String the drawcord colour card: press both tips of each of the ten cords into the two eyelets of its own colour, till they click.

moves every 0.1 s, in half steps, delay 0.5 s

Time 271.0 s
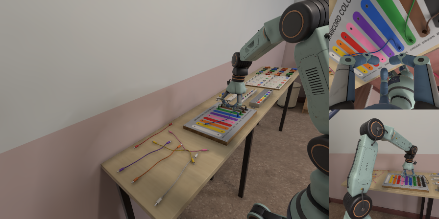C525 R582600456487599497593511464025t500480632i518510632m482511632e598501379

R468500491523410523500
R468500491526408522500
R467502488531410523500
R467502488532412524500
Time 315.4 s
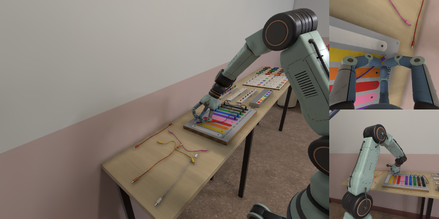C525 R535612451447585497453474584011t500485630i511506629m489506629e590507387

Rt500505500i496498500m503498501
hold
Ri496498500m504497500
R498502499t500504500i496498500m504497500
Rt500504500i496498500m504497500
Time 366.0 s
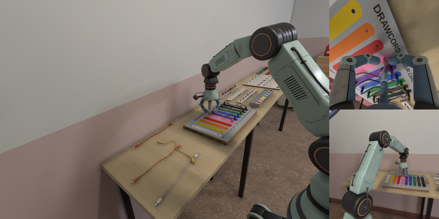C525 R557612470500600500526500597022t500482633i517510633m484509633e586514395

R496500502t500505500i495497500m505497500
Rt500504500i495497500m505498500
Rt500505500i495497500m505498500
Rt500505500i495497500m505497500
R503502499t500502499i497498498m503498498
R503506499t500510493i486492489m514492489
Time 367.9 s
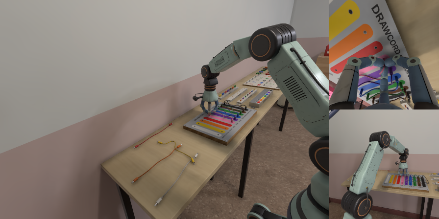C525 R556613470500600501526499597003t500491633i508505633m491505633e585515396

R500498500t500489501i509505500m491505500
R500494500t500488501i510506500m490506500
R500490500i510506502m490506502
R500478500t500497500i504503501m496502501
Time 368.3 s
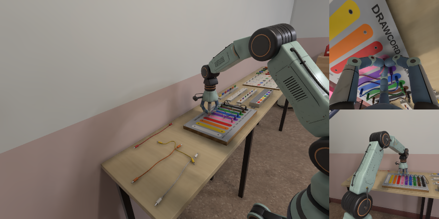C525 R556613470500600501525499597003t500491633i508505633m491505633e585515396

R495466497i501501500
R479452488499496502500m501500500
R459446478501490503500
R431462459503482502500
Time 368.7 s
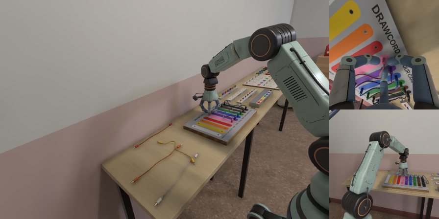C525 R556612470500600500526500597021t500480633i516509632m484509632e585515396

R407482445503476502500
R395494441503472502500
R394498442505470503500
R394500439506468506500
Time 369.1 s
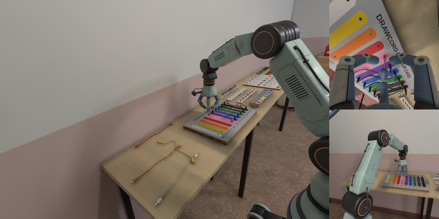C525 R553604469499600500523500597026t500479633i518511632m482511633e586513393

R392500438506464506500
R395500441507464504500
R394500439507464504500
R392500438507464504500
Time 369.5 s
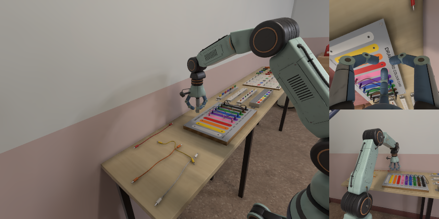C525 R530600456497600504502496600026t500479633i518511632m482511633e580511386

R391500440508462503500
R395500441508464503500
R394500439508464503500
R394500439508468503500
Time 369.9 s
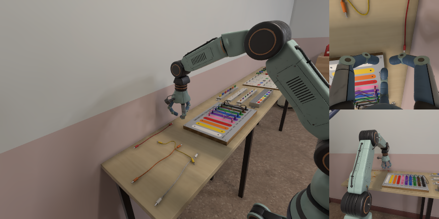C525 R509600444493600507479492597026t500479633i518511632m482511633e575512383

R394502439508470503500
R405506447506474502500
R417512455506478502500
R438528466506484502500
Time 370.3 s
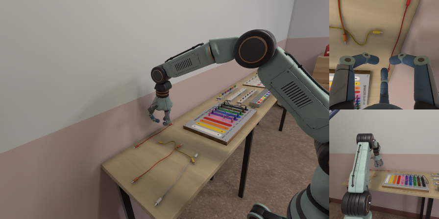C525 R486600431490599511453486587026t500479633i518511632m482511633e565516379

R462540477503488502500
R481540490502492501500
R493530496
R498514499
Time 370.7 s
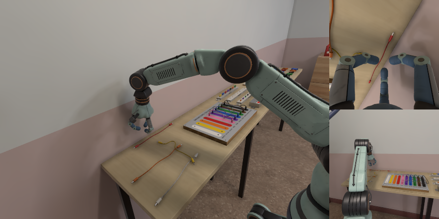C525 R464601419487598513436481574026t500479633i518511632m482511633e552525376

hold
R500502500
hold
R500502500500498500500m500499500
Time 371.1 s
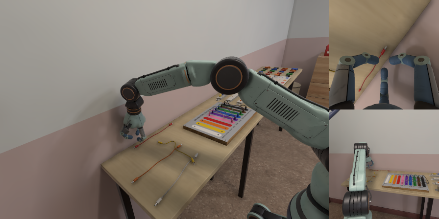C525 R456609414485598515430479568026t500479633i518511632m482511633e545533374

R497516505t500504497i495497497m505497497
R493532510500500500500t500501500i500499500m500499500
R491544511t500505498i494496497m506496497
R492546509t500499501i501501501m499501501
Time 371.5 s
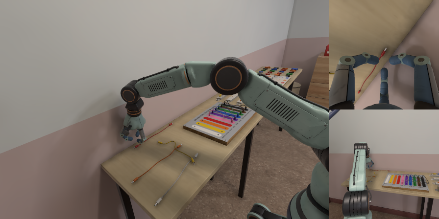C525 R456610414485598515430479568026t500479633i518511632m482511633e545533374

R496540507t500503499i495498498m505497498
R498526503t500498501i502502502m497502502
R499514502t500499501i502501502
Rm497502502
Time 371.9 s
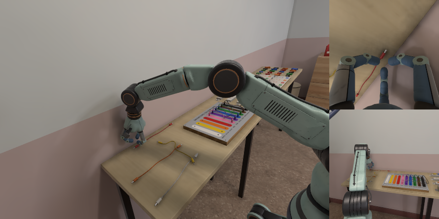C525 R455614416485598514430479568021t500481632i516509631m484509631e544535375

Rt500498502
hold
Rt500504502i496497500m504498500
Rt500504501
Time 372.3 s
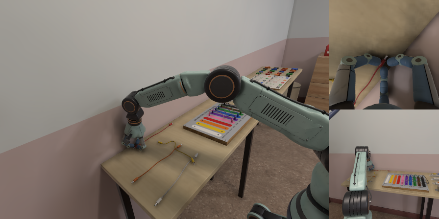C525 R454621417485598515430479568019t500483631i515509632m485509632e542539376

R500504500t500504501i495497500m504497500
Rt500504501i495498500m504497500
Ri499500500m504497500
Rt500500499i498499498m502499498
Rt500501498i495496496m505497496
hold
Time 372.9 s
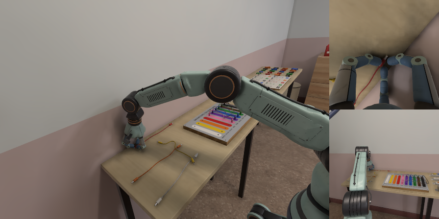C525 R454621417485598514430479568013t500486632i513507633m487508633e542539376

hold
Rm505497496
hold
Rt500504499i496497497m503497498
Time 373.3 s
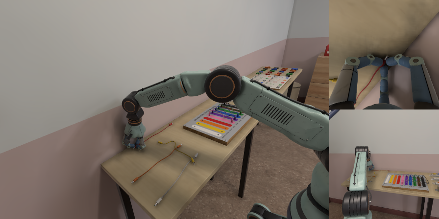C525 R454621417485598515430479568010t500488633i512507633m488507634e542539376

hold
hold
hold
hold
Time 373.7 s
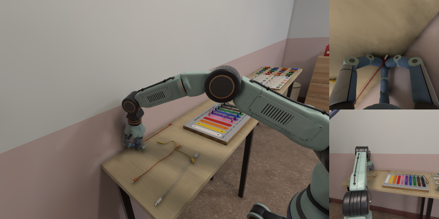C525 R454622417485598514430479568007t500487631i509506632m491506631e542539376

hold
R501488498t500504498i496495496m503498498
R505474496t500505497i494494495m504497497
R523466484500504500500t500504498i496495497m502498499
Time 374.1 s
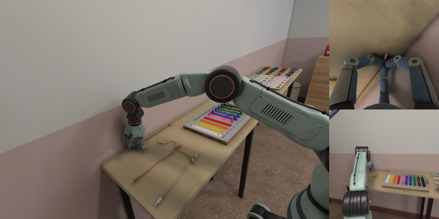C525 R454622417485598514430479568005t500488632i508507632m493505630e542539376

R537470469500506500500
R533490454500510500500m503498498
R516514446500512500500m503498498
R493526452500510500500
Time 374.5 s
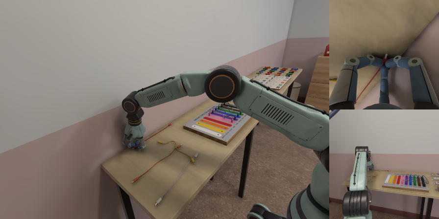C525 R454620417485598515430479568005t500488632i508507632m493505630e543538376

R477526466
R478522478498502499500
R484512487
R492506494
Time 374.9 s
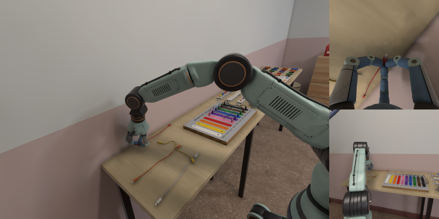C525 R460616410485598515433479571004t500488632i508507632m493505630e548529373

hold
hold
hold
Rt500501499i499497498m500500499
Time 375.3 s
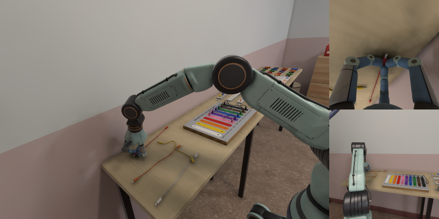C525 R457621402486598516437479574004t500488632i508507632m493505630e545531370

Rt500495500i505500499m494503501
Rt500492501i510503500m490505502
Rt500491501i510504501m490505502
Rt500492501
Rt500494502i503501501
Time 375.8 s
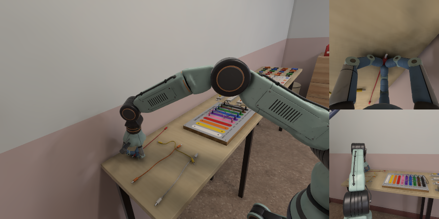C525 R456622402486598516437479574004t500488632i508507632m493505630e544532370

Rt500495502
R501500498
R501488498t500496503
R502474501499498502500
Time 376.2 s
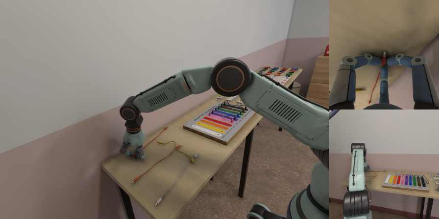C525 R456621402486598516437479574019t500483631i515509632m485509632e544532370

R506464506487482508500t500501501
R512464508472462517500t500503499
R517470511463448526500
R517478514461442534500t500502499
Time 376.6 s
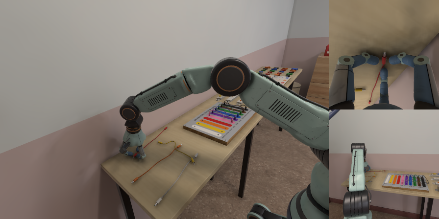C525 R456620402486598515437480575027t500477633i518510633m482510632e544532370

R519486515464446536500
R519492515474458533500
R511496509485478519500
hold
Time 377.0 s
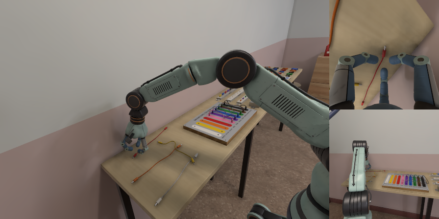C525 R458614402476597499425483564026t500478633i518510633m482510632e549527372

R501502498499498502500
hold
R500500500
R498500499i499500500
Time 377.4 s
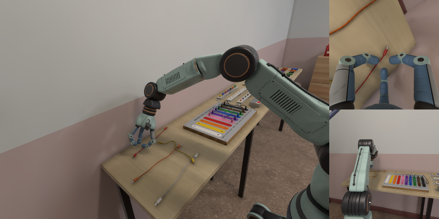C525 R461611404460586467412474539026t500479633i518510633m482510632e555526382

R492508494500494500500t500505497i492496495m507496496
R486514488501484498500t500503500i497499500m503499501
R476522482499474497500t500508496i490494494m510494494
R470528480498466499500t500499501i501501502m499501502
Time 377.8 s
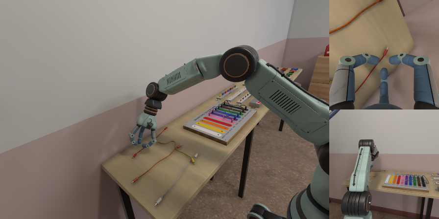C525 R461611404459585466412473538025t500479633i518510633m482510632e556526383

R475534483500470500500t500499501
R485532490499480502500
R493524496499490502500t500499501
R498516499
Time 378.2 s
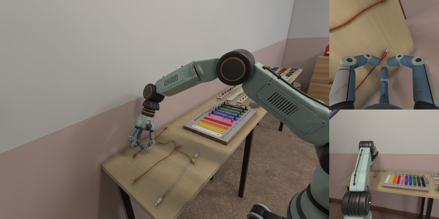C525 R458613402464585462408474528015t500484631i513507631m487508631e551532384

R500508500500500500500
hold
hold
Rt500505500i496497500m503497500
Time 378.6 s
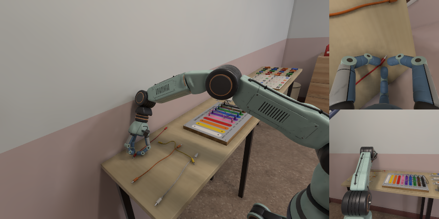C525 R455620399471585456404474512018t500483632i514509632m485509632e545542386

hold
Ri496497500m503497500
Rt500504500i496498500m503497500
Rt500504500i496498500m503497500
Rt500499500i496498500m499499500
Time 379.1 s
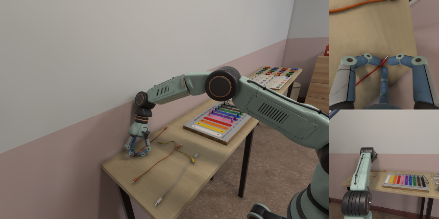C525 R455620399471585456404474512017t500484632i514508632m486509632e545542386

Rt500501499i499499499m501498499
Rt500503498i497499498m504497497
Rt500504498i497498498
Ri497498498m505496497
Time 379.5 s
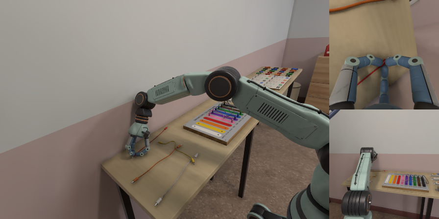C525 R455621399471585456404474512008t500488633i510505633m489507632e545542386

Rt500504497m505495496
Ri499500500
Ri500500501
hold
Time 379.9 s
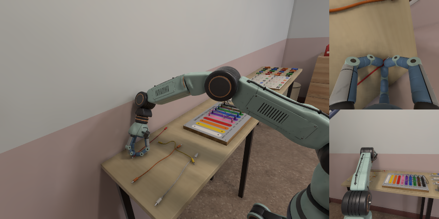C525 R455621399471585456404474512005t500489633i507504631m490508632e545542386

hold
R501494498t500507495i498499500m506492493
R501486498m507491493
R500476500i499500500m506492493
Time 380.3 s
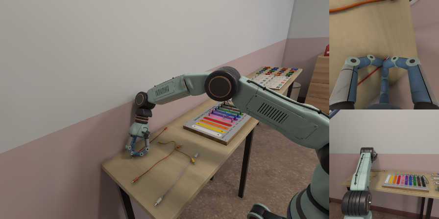C525 R455621399471585456404474512003t500489633i505503629m491508633e545542386

R500470500t500506496i500501502m505493495
R500464500
R502460501500502500500m505492495
R509460511504514501500i500499500
R522464524509528501500
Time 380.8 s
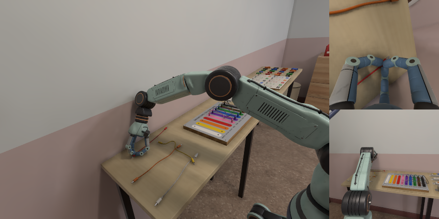C525 R455619399471585456404474512003t500489633i505503630m490508633e545542385

R537456539509534501500
R546446550508538503500
R556436561505544503500t500507495i498499499m507493493
R561430567503546502500t500506495i499499500m507494494
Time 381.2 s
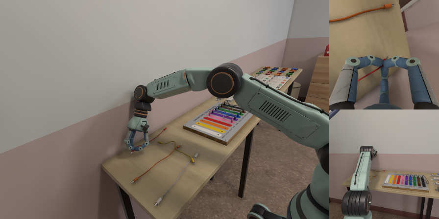C525 R455611400470585457405474514004t500489633i506504631m490507633e548536384

R564432574502548504500t500507495i498499500m507493493
R567438576498550506500t500507494i498499499m508493492
R569446577496550509500t500508494i497498499m509492492
R570452580493552510500
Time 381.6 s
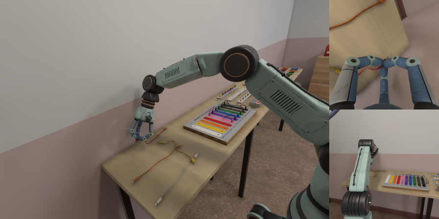C525 R462602408460587470411471534004t500489633i506503631m489506633e558524382

R569454581484552506500i498499500
R567450580476552503500
R555440565473552501500
R540428548469552499500
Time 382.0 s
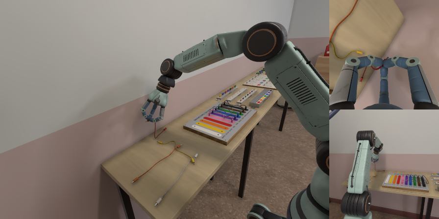C525 R476587424449585487430468564004t500489633i506503631m489506633e573511379

R523424530468554498500
R512432515466554497500i499499500m509492491
R511442505463554495500
R517450504459554490500
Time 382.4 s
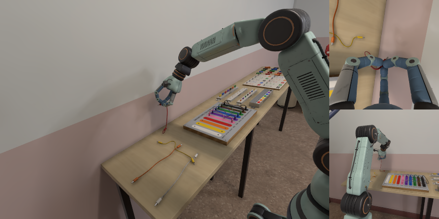C525 R491576441441581499462474589003t500489633i505503630m489506633e583505378

R526454505457556486500
R533456508453556481500
R545466508449556476500
R553482511451558472500
